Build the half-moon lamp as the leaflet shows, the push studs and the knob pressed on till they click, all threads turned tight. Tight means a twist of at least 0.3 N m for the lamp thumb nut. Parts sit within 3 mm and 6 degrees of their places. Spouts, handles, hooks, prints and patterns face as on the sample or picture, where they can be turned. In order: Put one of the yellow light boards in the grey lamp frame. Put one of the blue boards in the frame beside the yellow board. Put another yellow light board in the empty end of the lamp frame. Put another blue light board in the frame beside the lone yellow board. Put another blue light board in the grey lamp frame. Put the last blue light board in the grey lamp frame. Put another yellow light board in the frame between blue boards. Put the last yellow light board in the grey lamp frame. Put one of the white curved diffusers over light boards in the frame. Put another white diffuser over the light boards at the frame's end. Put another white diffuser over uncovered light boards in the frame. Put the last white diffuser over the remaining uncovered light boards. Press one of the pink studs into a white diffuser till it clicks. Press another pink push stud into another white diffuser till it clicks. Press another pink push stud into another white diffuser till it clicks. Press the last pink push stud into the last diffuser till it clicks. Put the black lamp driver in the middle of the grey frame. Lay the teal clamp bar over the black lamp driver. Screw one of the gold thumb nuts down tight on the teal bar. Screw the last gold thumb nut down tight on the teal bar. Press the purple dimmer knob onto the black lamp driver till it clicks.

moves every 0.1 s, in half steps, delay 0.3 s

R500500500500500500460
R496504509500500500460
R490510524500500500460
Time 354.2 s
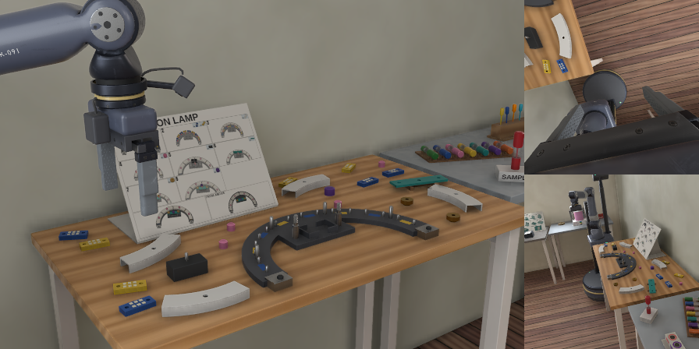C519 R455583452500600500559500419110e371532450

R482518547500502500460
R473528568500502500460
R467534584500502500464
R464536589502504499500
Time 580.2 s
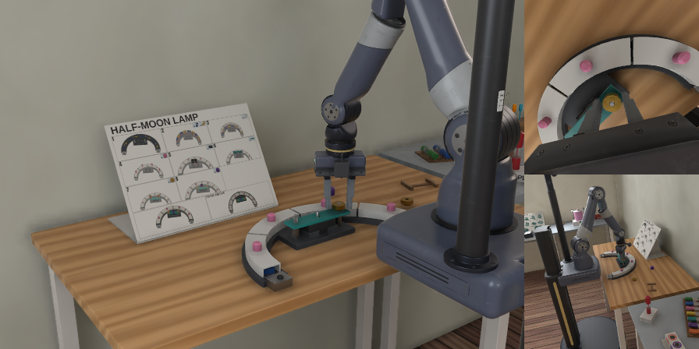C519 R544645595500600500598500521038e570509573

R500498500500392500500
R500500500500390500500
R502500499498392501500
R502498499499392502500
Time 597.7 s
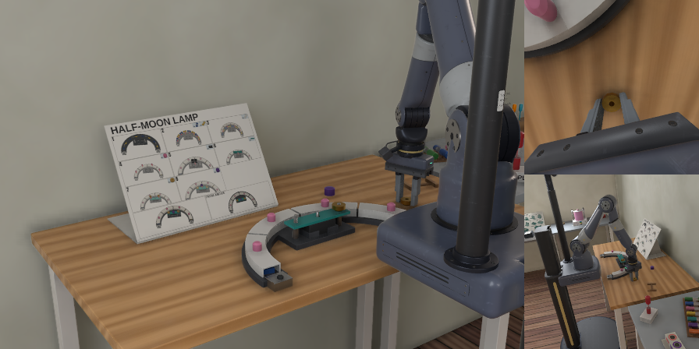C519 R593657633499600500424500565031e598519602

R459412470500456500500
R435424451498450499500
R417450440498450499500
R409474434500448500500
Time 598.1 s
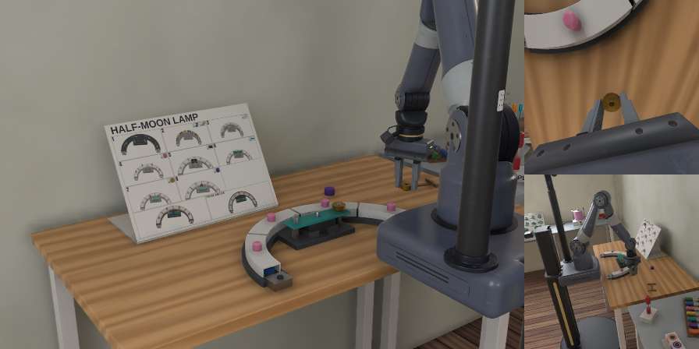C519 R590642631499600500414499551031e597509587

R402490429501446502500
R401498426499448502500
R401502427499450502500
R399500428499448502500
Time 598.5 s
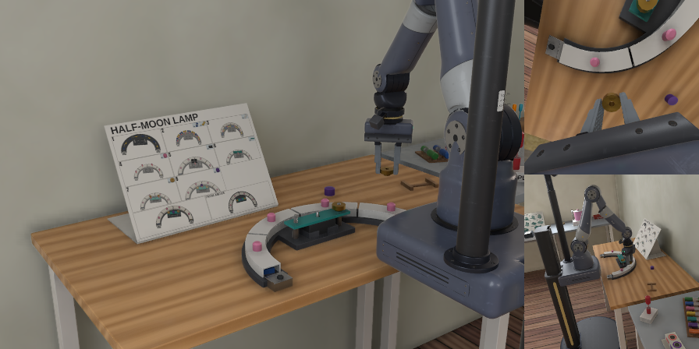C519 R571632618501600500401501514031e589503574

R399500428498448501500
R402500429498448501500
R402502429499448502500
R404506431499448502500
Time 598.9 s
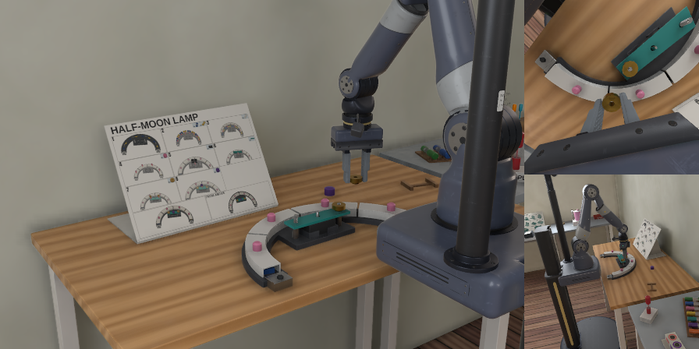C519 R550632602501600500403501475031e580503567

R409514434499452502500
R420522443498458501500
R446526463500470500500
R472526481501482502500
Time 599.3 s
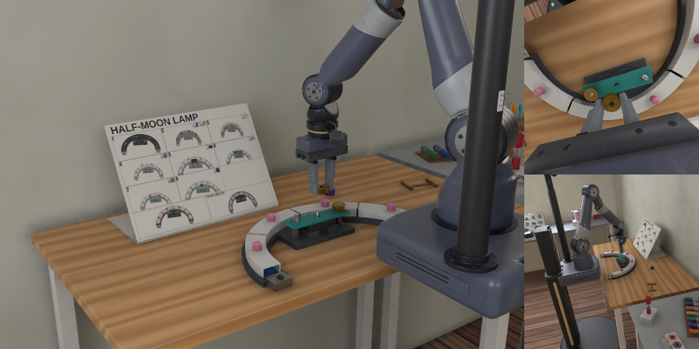C519 R529633586501600500421500439031e569506562

R490516494499492502500
hold
hold
R502500499
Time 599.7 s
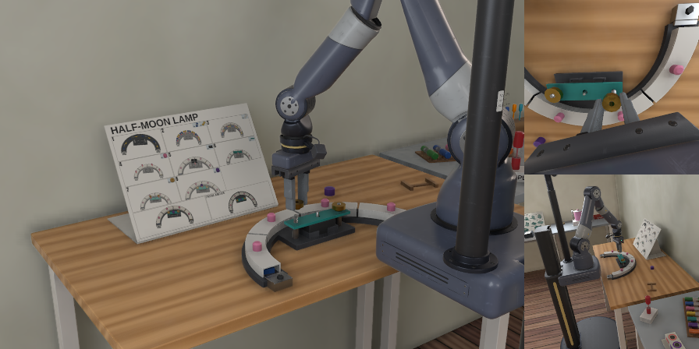C519 R519638579501600500434500425031e561510561

hold
R503502497501500502500
R505504495
R503506495
R503508497
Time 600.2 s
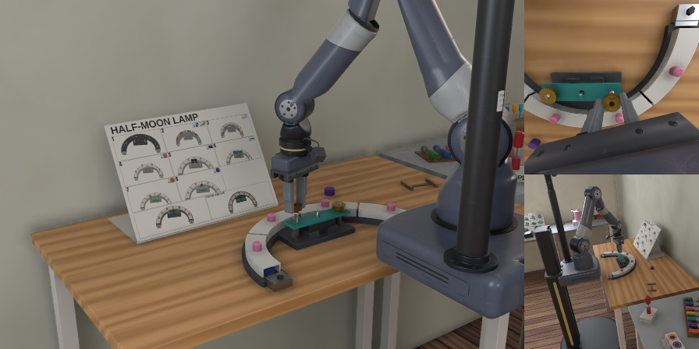C519 R518639579500600499434500424031e561510561

R502508499
R502508499
R502508499
R502508501
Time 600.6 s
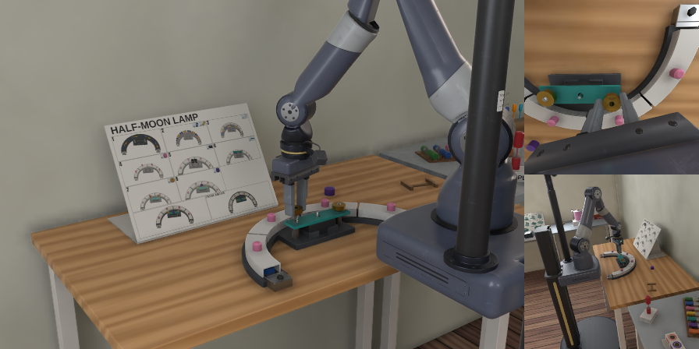C519 R519641578500600500435500424031e560510561

R502508501
R502508499
hold
hold
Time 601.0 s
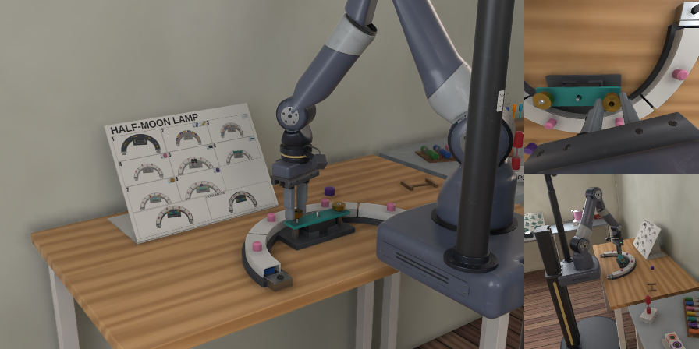C519 R519643578500600500434500424031e558511562

hold
hold
R502500499500546500500
R502500499500592500500
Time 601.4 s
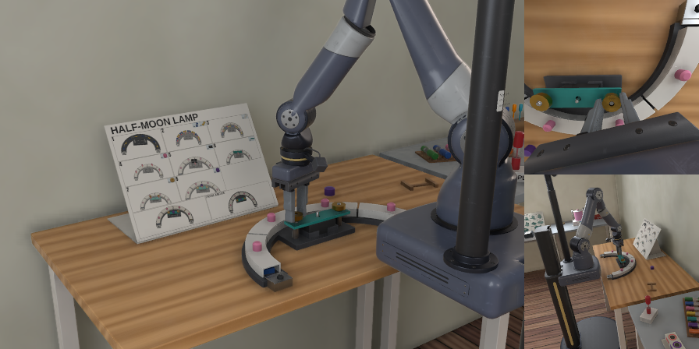C519 R519644578500600500434500424031e558512562

R502500499501606502500
R502500499501608502500
R502500499498608501500
R502500499498608501500
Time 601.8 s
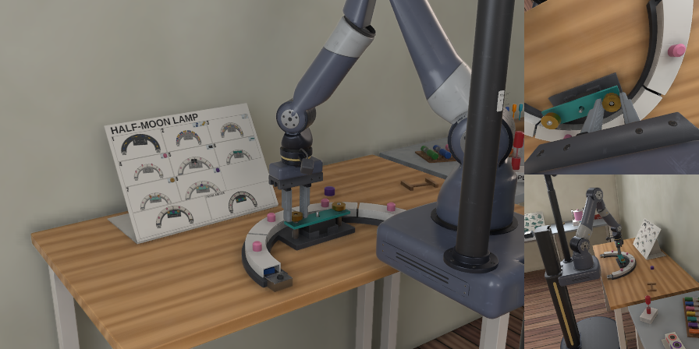C519 R519644578499600500405499469031e558512562

R502500499499608502500
R502500499499610502500
R502500499501608502500
R502500499500610500500
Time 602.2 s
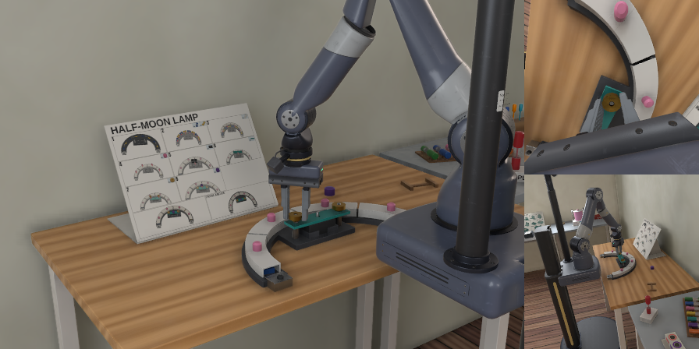C519 R519644578499600500413499549031e558512562

R502500499500608500500
R502500499501608502500
R502500499501608502500
R502500499500610500500
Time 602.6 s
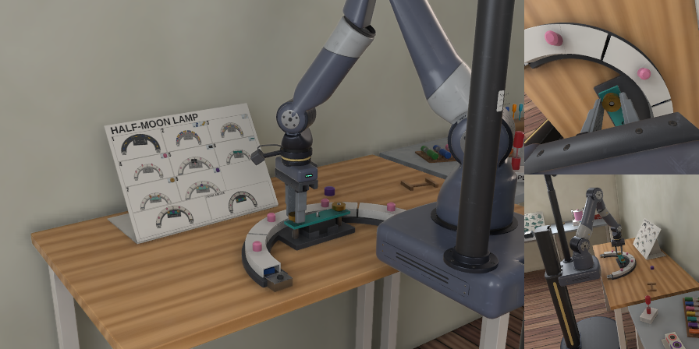C519 R518644578500600500477500597031e558512562

R502500499498608501500
R502500499499608502500
R502500499500610500500
R502500499498608501500
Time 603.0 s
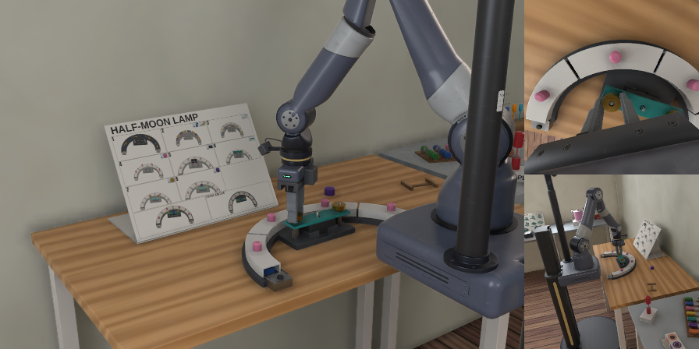C519 R518644578500600500555500584031e558512562

R502500499499608502500
R502500499501610502500
R502500499499610502500
R502500499499606502500
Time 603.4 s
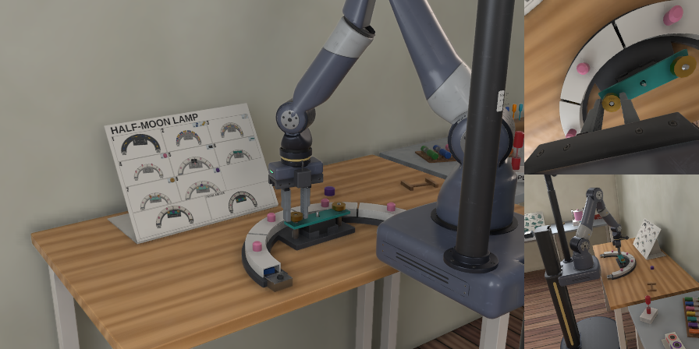C519 R519644578500600501599500516031e557512562

R502500499501610502500
R502500499501610502500
R502500499501608502500
R502500499501606502500
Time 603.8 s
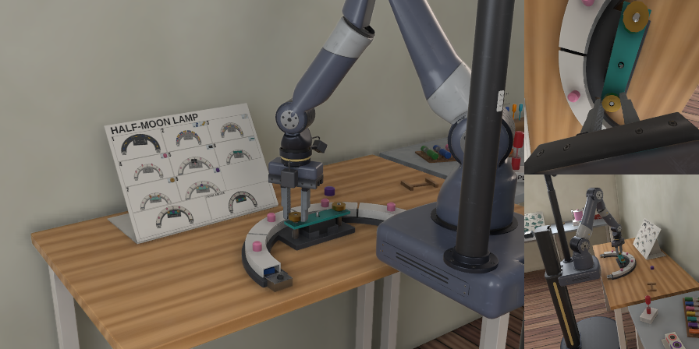C519 R519644578500600500579500438031e557512562

R502500499501606502500
R502500499501600502510
R502500499501564502507
R502500499501524502500
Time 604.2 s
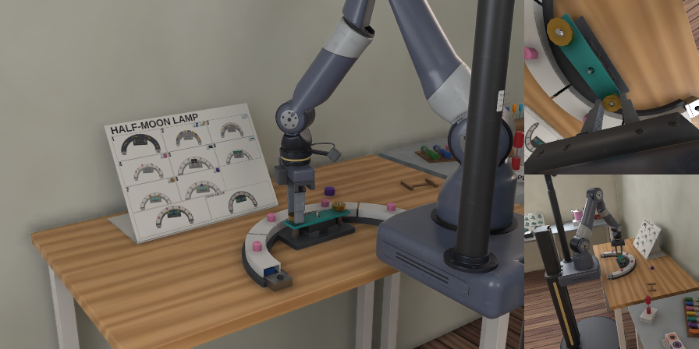C519 R519644578500600500509500400031e557512562

hold
hold
hold
hold
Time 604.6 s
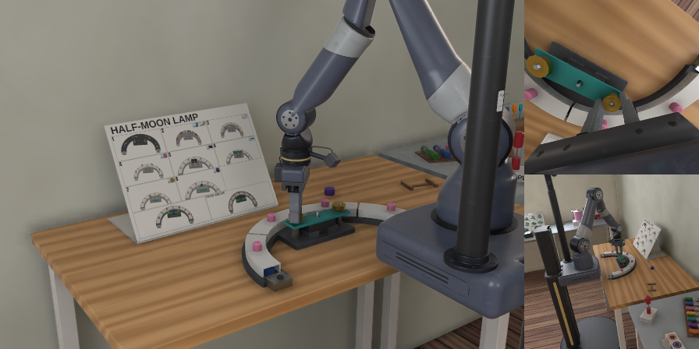C519 R519644578500600500480500402031e558512562

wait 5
R502498501
hold
hold
hold
R502498501500454500500
R502498501500408500500
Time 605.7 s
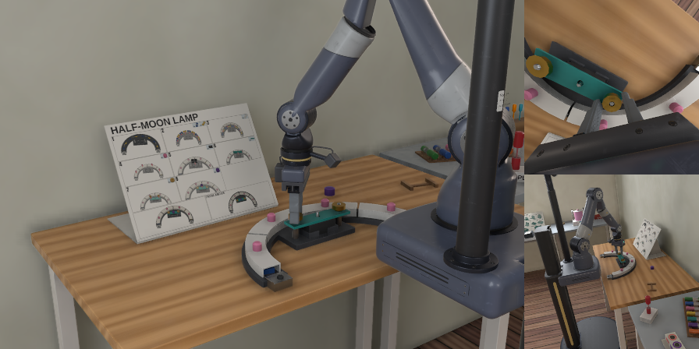C519 R519644578499600500480500402038e558512562

R502500499502392499500
R502500499502392499500
R502500499500390500500
R502498501500390500500
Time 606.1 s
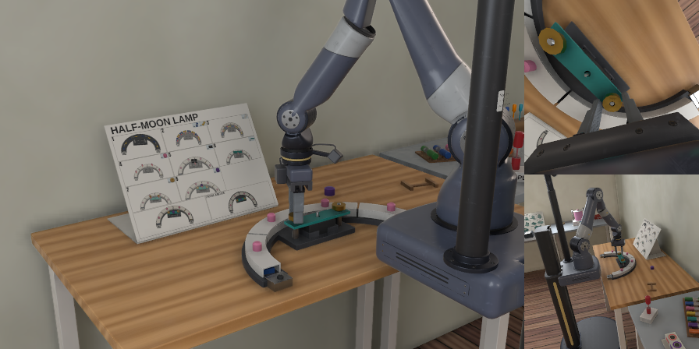C519 R519644578500600500534500406038e558512562

R502498501500390500500
R502498499502392499500
R502500499502390499500
R502500499500390500500
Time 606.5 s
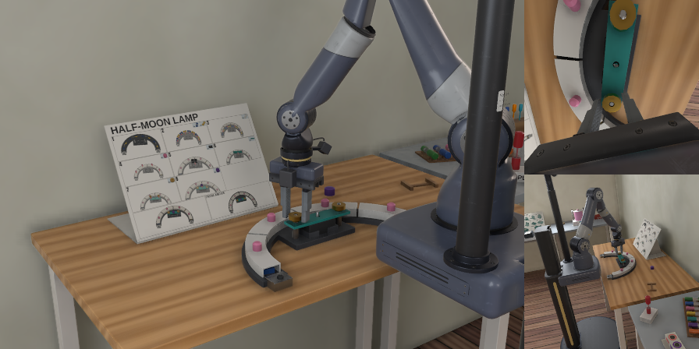C519 R519644578500600500593500462038e558512562

R502498501500392500500
R502498501500392500500
R502500499500392500500
R502500499502392499500
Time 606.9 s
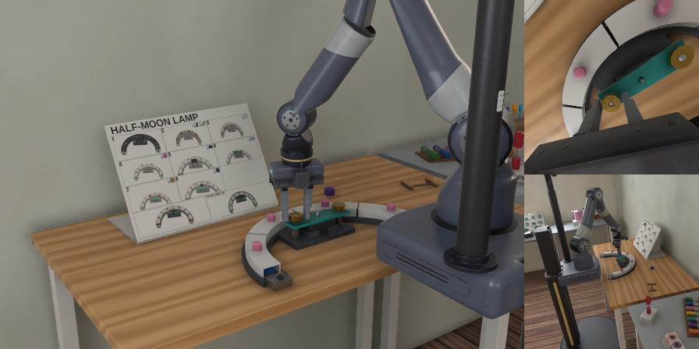C519 R519644578499600501590501544038e558512562

R502498499502390499500
R502498499500390500500
R500498500500388500500
R502500499500390500500
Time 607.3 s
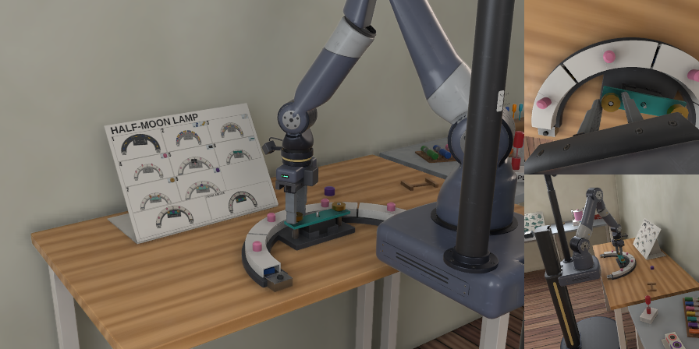C519 R519644578499600501529500596038e558512562

R502500499500390500500
R502498501502392499500
R502498501502390501500
R502500499500392500500
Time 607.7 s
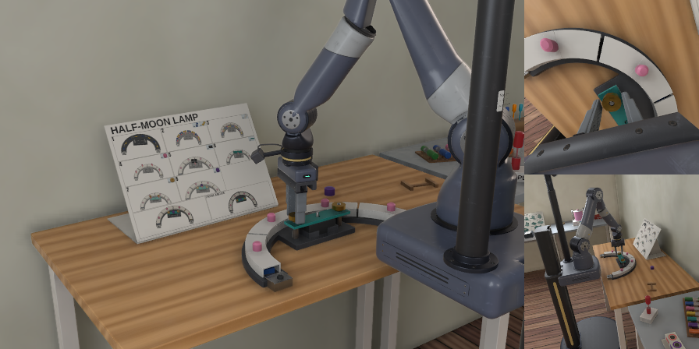C519 R519644578499600499449500586038e558512562

R502500499500392500500
R502498499500392500500
R504498501502390499500
R502498501502390501500
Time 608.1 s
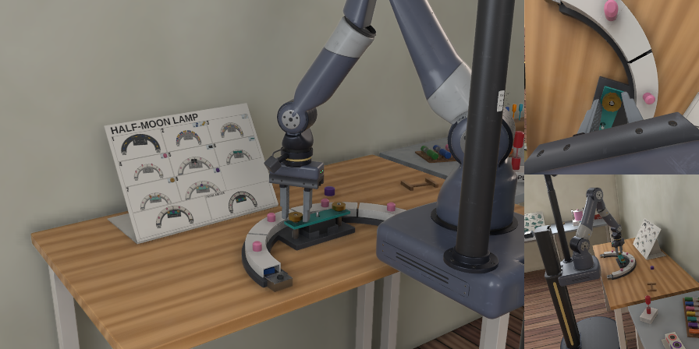C519 R519644578499600499402499519038e558512562

R502500499500390500500
R502500499500398500500
R502500499500436500500
R502498499
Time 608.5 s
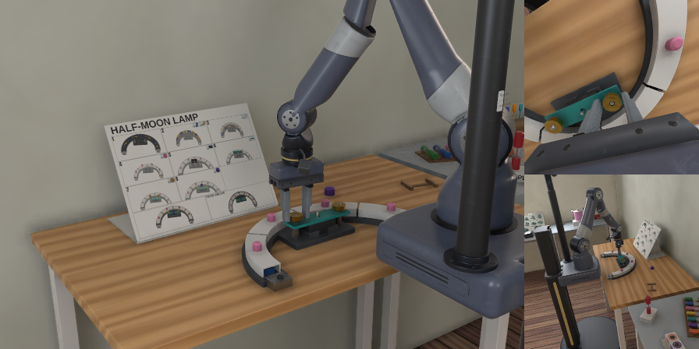C519 R519644578500600499419499441038e558512562

R502498499500496500500
R502498501500500500485
hold
hold
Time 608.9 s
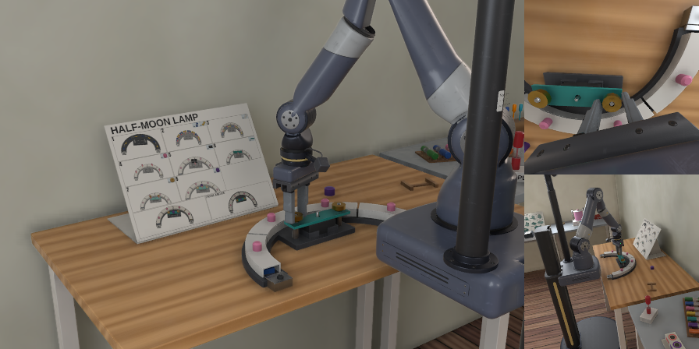C519 R519644578500600499440499420038e558512562

hold
hold
R502500501501500502493
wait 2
R502500501500546500500
R502500501500592500500
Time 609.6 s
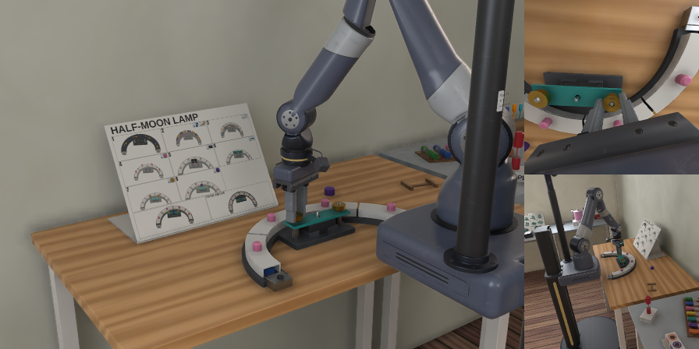C519 R519644578500600499439499420029e558512562

R502500501500610500500
R502500501498612501500
R502500501498612501500
R502500501498610501500
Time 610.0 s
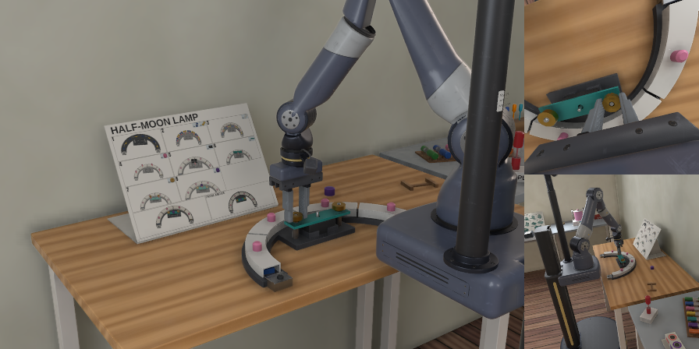C519 R519644578499600500407499463029e558512562

R502500501498610501500
R502500501499610502500
R502500501501612502500
R502500501500612500500
